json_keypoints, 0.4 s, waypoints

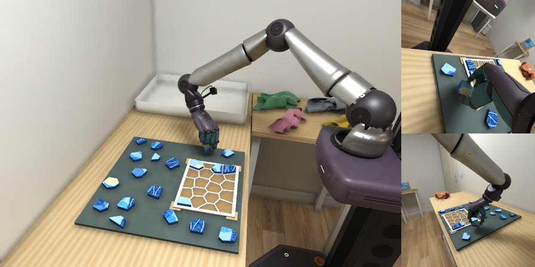R 496 -141 61, -3 2 -100, -75 66 3, 20, tips 15 22 124, 15 71 126, 7 44 71, -10 40 63, -21 39 57. Base. Camera 401 736 659, 12 -84 -53, -98 -18 5
{"arm": {"points": [499.2, -143.1, 180.8, 511.3, -153.9, 60.2, 481.0, -127.4, 61.5], "thumb": [14.8, 22.0, 124.4], "index": [14.6, 70.7, 125.8], "middle": [6.5, 44.1, 70.7], "ring": [-9.6, 40.0, 63.0], "little": [-21.2, 39.1, 56.5]}, "base": [0.0, 0.0, 0.000]}

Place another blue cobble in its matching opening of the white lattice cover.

{"arm": {"points": [506.5, -107.9, 188.3, 507.9, -116.7, 67.9, 502.6, -91.9, 68.7], "thumb": [15.0, 28.5, 123.6], "index": [15.1, 64.3, 124.9], "middle": [6.5, 44.1, 67.7], "ring": [-10.5, 41.0, 60.1], "little": [-21.2, 40.1, 54.5]}, "base": [-0.2, -0.2, 0.000]}
